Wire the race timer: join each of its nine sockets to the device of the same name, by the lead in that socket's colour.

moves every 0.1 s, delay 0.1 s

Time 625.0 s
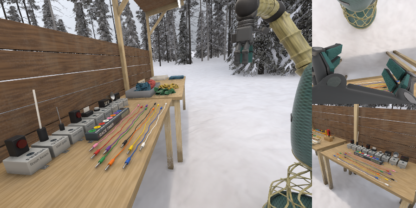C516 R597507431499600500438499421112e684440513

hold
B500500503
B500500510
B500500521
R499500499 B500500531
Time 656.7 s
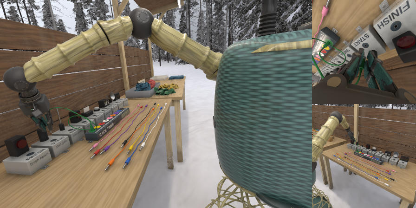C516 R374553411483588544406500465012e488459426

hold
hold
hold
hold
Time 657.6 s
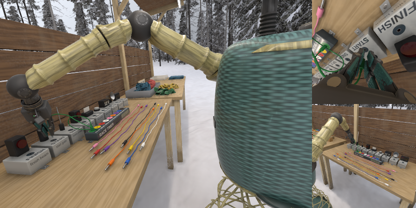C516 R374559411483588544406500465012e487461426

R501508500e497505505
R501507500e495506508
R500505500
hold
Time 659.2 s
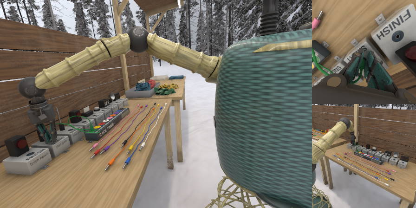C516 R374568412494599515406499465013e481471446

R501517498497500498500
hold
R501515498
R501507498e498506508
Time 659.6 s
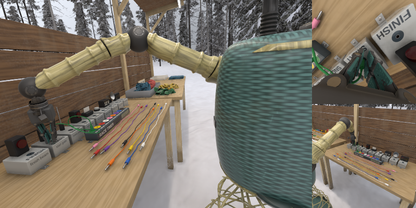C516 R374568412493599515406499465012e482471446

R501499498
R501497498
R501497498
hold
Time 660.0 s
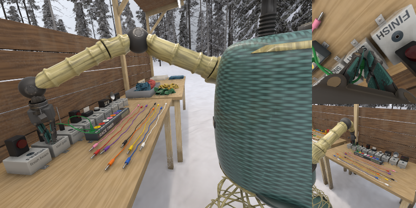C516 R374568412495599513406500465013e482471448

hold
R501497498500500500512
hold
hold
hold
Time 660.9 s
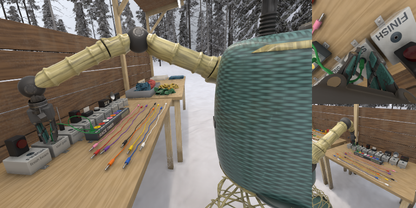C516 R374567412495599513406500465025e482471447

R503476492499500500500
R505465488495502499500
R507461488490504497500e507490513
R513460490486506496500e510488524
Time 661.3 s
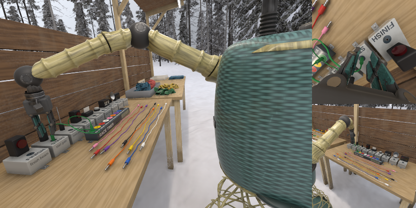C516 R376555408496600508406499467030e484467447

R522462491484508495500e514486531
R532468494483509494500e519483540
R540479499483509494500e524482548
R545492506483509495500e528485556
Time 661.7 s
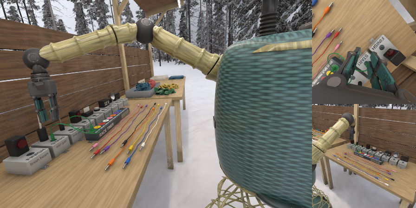C516 R387540405503599485402500478030e490460460

R547500509483509496500e529492560
R548505510482510496500
R549507511482510496500
R550509512483510497500
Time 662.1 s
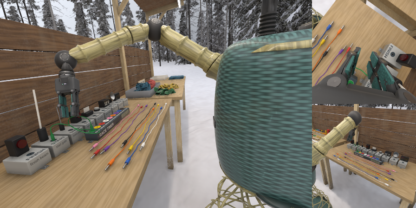C516 R407541409504591460400501493030e503455485

R551509512483510498500e539511563
R552510512483509500500e542518565
R553512512483508501500e544523563
R552516512483508501500e544530561
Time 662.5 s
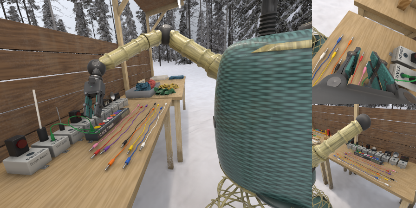C516 R429545414497578438400502507030e519458512

R549521511483507502500
R542530510483506503500
R534536509484505504500
R522538506486504503500
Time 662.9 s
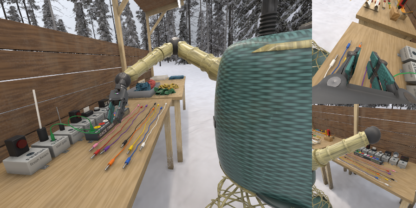C516 R448556419487560421401501517030e537474537

R512535503488503503500e512560529
R505529501492502502500e505547518
R503523501e500529508
R501512500499500500500e499513503
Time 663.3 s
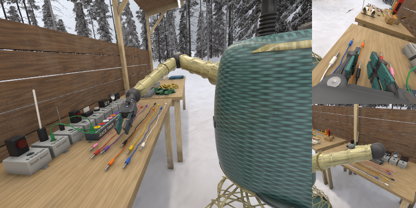C516 R453570421482547414402500521030e542498550

R500504499
hold
hold
R501508504500500500491
R501517508
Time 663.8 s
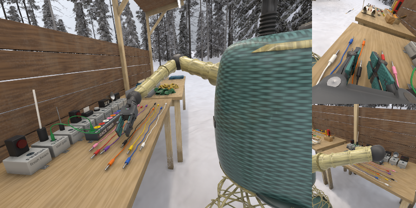C516 R453572421482547414402500521030e542501551

R500519506500501500500
R500517502
R501514499
R500511499
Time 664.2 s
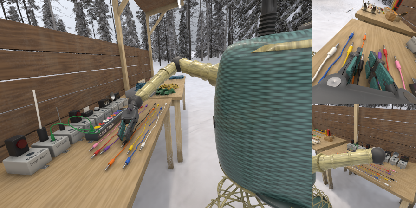C516 R454580424481547414402500522021e542506552

hold
R500504500
hold
hold
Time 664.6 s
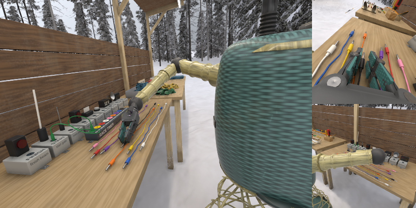C516 R454582423481546414402500522021e541507552

R500504500501500500479
hold
hold
hold
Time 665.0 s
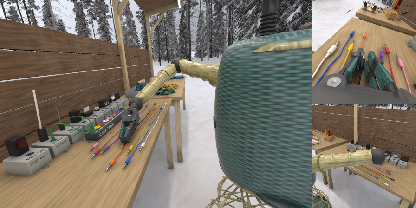C516 R454582423481546413402501521013e541507552

hold
R498504500501500501500
hold
hold
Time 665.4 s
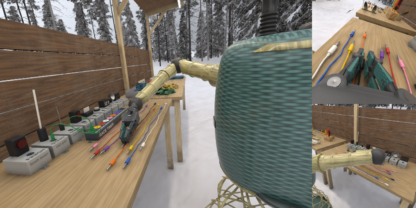C516 R454582423482546413402501521013e541507552

R497493505502501501500
R496481509505501501500e508477499
R498468509510500503500e510466496
R499461509514499504500e512459494
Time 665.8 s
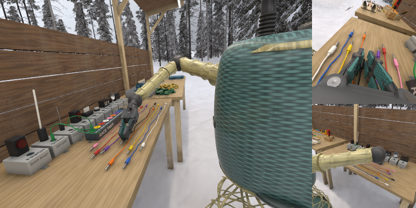C516 R453577426480550416402498522013e543503552

R499456510517499504500e514455492
R498454511518500505500e515457491
R498454511518500505500e515457489
R498454512518500504500e513452483
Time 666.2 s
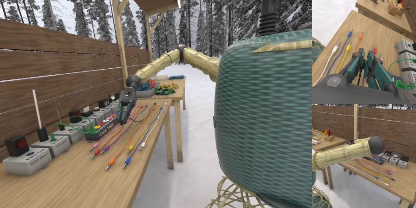C516 R452557431476567430403485519013e550485549

R497455514518499504500e514450480
R496456518519499504500e515452479
R495462525519499503500e515459481
R493467531519500503500e515466483
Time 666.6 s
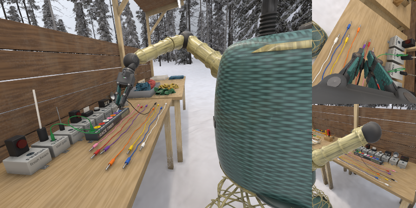C516 R451538438471582450404474513013e556465542

R492475537519500503500e514473485
R492482541520499502500e510483491
R491490544519499501500e506490495
R489496546518499501500e504489494
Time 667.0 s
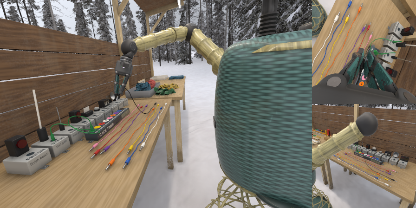C516 R448528455468591474405468504013e563454537

R490499545518499501500e503489492
R490499545517500500500e501490492
R490499545516500499500e499491493
R489499547515499498500e497492493
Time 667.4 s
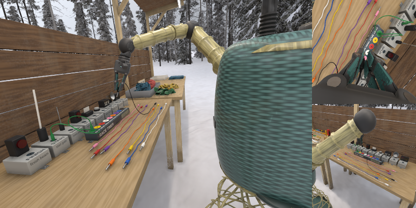C516 R443527475467594497406467495013e564451535

R489500547514499497500e495494493
R488500547514499497500e494496494
R488501547513499496500e492497495
R488501547512499495500e490498495
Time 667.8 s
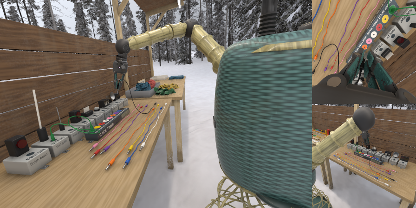C516 R437527496470594516405472487013e563449533

R488501548511499495500e489500496
R487502548511499495500
R487505548510499494500e484496490
R487510546510498493500e482498491
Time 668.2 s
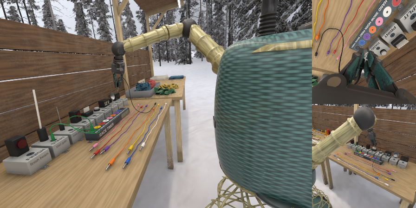C516 R432527517477592530403481482013e559449531

R488521542509498493500e478505495
R490533535509498493500e475510497
R492542524508498493500e473512497
R494546512506498494500e473512496
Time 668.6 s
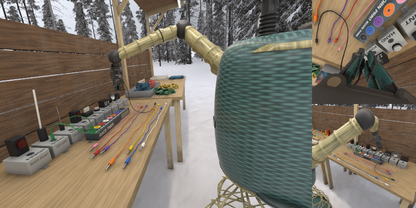C516 R427538534485590542403494478013e550450528

R498544505504499496500e479512498
R500539501e486512501
R501531500e491511503
R500523499
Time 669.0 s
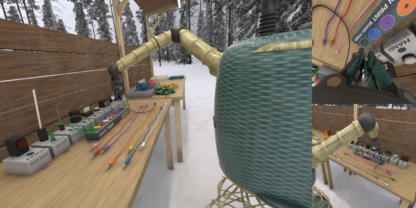C516 R426556537489588546403500477013e541456527

R500513498
hold
hold
hold
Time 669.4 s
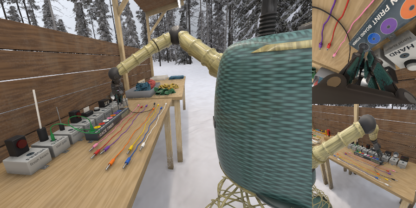C516 R426561536489588546403500476013e539458528

hold
hold
hold
R503506499
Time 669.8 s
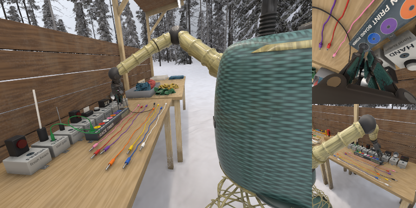C516 R426561536489588546403500476013e539458528

R505513499
R504514499
R501510500
R500508500
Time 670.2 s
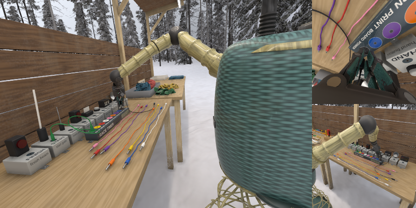C516 R427566536489588546403500476013e538458528

R500507499e499505503
R501507499
hold
hold
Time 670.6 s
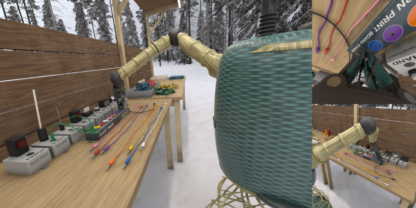C516 R427569536489588545403500476013e537460529

R500498500
hold
hold
R500502500496500499500
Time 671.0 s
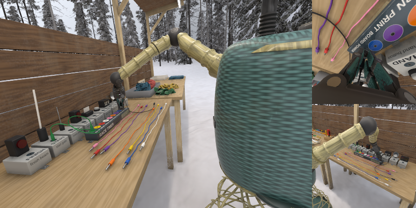C516 R427569536489588545403500476013e537460529

R500506500490500498500
R500509500485500497500
R500512500484499496500
R500514500484500496500
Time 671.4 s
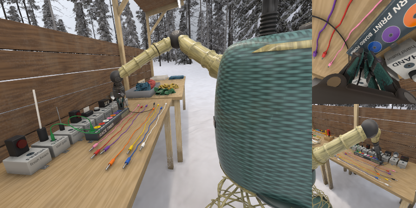C516 R427570536492594532403500476013e539464533

R500514501484500497500e504526518
R499516501488500498500e502524515
R500516500494500499500e499515508
R500517500e497509503
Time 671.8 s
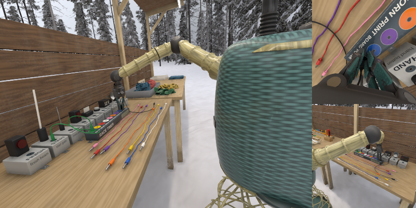C516 R427572536496599516403500477013e540472538

hold
hold
hold
R500507501
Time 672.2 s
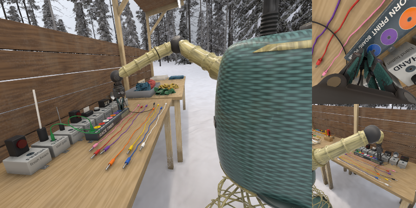C516 R427572536496599517403500477012e540472538

R500499501
R500497500
R500497500
hold
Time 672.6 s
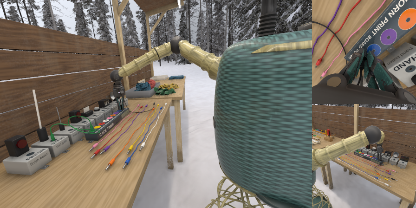C516 R427572536497599513403500476013e541472538

hold
R499497500500500500515
hold
hold
R500497500
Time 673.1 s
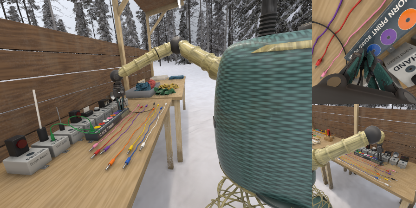C516 R427572536497599513403500476013e541472539

hold
hold
hold
hold
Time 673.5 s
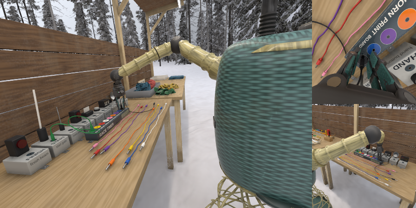C516 R427572537497599513403500476028e541472539

R500500499
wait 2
R501488496500500500503
R502477492501499500500e507491499
R503473490503495500500
R504475491506491499500
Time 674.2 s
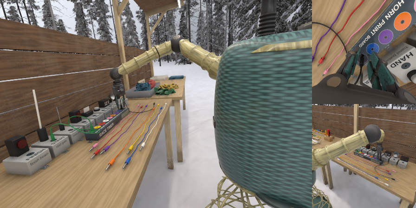C516 R427567535497599514403500476031e542470538

R505478492508488499500
R506480493510486498500
R507480495511485497500e506486493
R507480496510484497500
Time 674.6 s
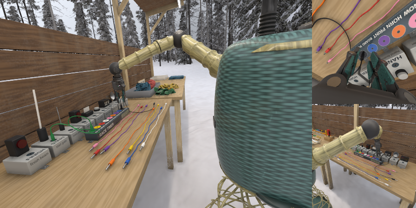C516 R430557532495597524409505460031e545462535

R509481498510485496500
R512481500511486495500
R514482503511486495500
R517485507511485494500e515489499
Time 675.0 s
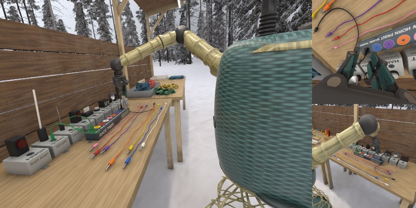C516 R434549531492592538421518441031e549456532

R519489511510486493500e516492501
R520493514510487493500e517493502
R520497515510487492500e516495502
R520499516510487491500e515495502
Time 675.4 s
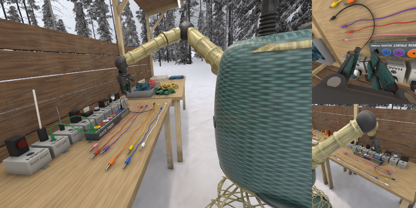C516 R442544536491586551438535430031e557452533

R519501516510487491500e513496502
R519502517510487491500e512496501
R519503517510488490500e512497501
R519503518509488489500e510498501
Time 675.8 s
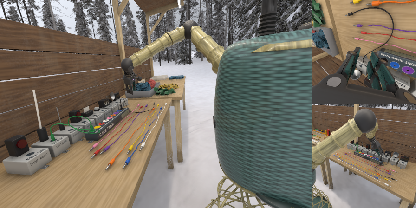C516 R450544543490578561459553426031e563450534

R518503518509489488500e510497501
R518502518509489488500
R518502517508489488500
R518501517508489487500
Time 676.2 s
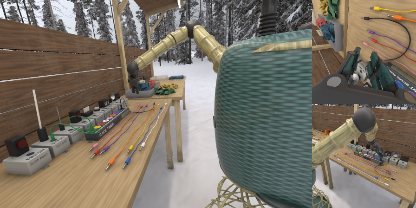C516 R458546552491571570482568429031e568449535

R517502517508490486500e507496499
R517502517507490486500
R517502517506490485500
R517501517506490485500
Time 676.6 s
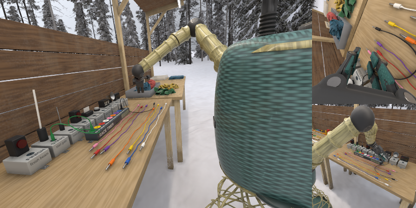C516 R466547560492564576509577437031e572448534

R516500516506491485500e506495497
R516501517505491485500e505496498
R516502517505491485500e504495497
R515501516504492484500e503494495
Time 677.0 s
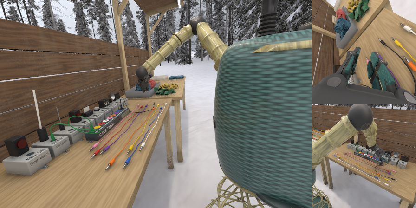C516 R473547568494559581535577447031e575445533

R515501516504492484500e502495495
R515501516504492484500e501494495
R514503516503492483500e499494495
R512504515502492483500e498495495
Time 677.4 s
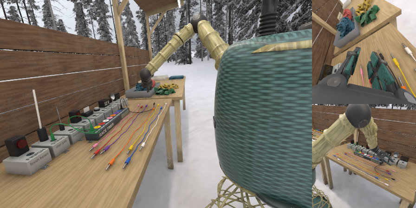C516 R480548575497554584560568458031e576443531

R512506514502492484500e496496495
R512507514502493484500e494497495
R510510513502493483500e490498496
R508512511501492483500e487499496
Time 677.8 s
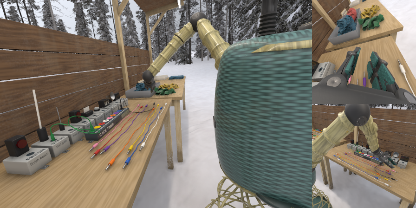C516 R485551582500551586580552469031e574441529

R507515510501492483500e485500497
R505516508501493483500e482502497
R502518507500493483500
R500520505500492483500
